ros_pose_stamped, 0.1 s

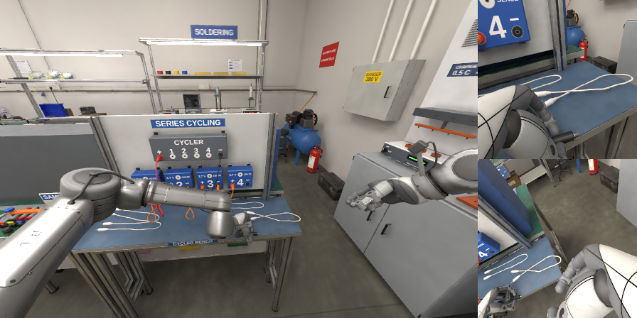R 468 -348 1027, 5 81 -58, 76 -41 -50, 10, tips 17 32 122, 18 70 124, 7 47 81, -11 43 71. L 600 -100 763, -6 -46 -89, -99 14 0, 1, tips 18 -39 123, 19 -65 123, 7 -47 80, -11 -43 71. Base. Camera 146 -10 1340, 90 -7 -44, -8 -100 0
right_pose: {position: {x: 0.4680, y: -0.3483, z: 1.0271}, orientation: {x: -0.811, y: -0.364, z: -0.212, w: 0.406}}
right_gripper: {position: 0.0104}
right_thumb: {thumb_x: 0.0166, thumb_y: 0.0319, thumb_z: 0.1223}
right_index: {index_x: 0.0182, index_y: 0.0701, index_z: 0.1236}
right_middle: {middle_x: 0.0067, middle_y: 0.0468, middle_z: 0.0806}
right_ring: {ring_x: -0.0107, ring_y: 0.0435, ring_z: 0.0711}
left_pose: {position: {x: 0.6002, y: -0.1004, z: 0.7629}, orientation: {x: 0.636, y: -0.733, z: 0.158, w: 0.180}}
left_gripper: {position: 0.0013}
left_thumb: {thumb_x: 0.0176, thumb_y: -0.0386, thumb_z: 0.1230}
left_index: {index_x: 0.0187, index_y: -0.0655, index_z: 0.1231}
left_middle: {middle_x: 0.0068, middle_y: -0.0467, middle_z: 0.0804}
left_ring: {ring_x: -0.0109, ring_y: -0.0434, ring_z: 0.0714}
base: {forward: 0.0000, left: 0.0000, turn_left: 0.000}

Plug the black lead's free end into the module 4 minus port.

right_pose: {position: {x: 0.4681, y: -0.3482, z: 1.0272}, orientation: {x: -0.811, y: -0.364, z: -0.212, w: 0.406}}
right_gripper: {position: 0.0101}
right_thumb: {thumb_x: 0.0164, thumb_y: 0.0318, thumb_z: 0.1224}
right_middle: {middle_x: 0.0071, middle_y: 0.0474, middle_z: 0.0803}
right_ring: {ring_x: -0.0107, ring_y: 0.0435, ring_z: 0.0710}
left_pose: {position: {x: 0.5988, y: -0.1010, z: 0.7598}, orientation: {x: 0.637, y: -0.733, z: 0.156, w: 0.181}}
left_gripper: {position: 0.0000}
left_thumb: {thumb_x: 0.0181, thumb_y: -0.0460, thumb_z: 0.1200}
left_index: {index_x: 0.0192, index_y: -0.0600, index_z: 0.1211}
left_middle: {middle_x: 0.0072, middle_y: -0.0475, middle_z: 0.0798}
left_ring: {ring_x: -0.0109, ring_y: -0.0434, ring_z: 0.0706}
base: {forward: 0.0000, left: -0.0001, turn_left: 0.000}
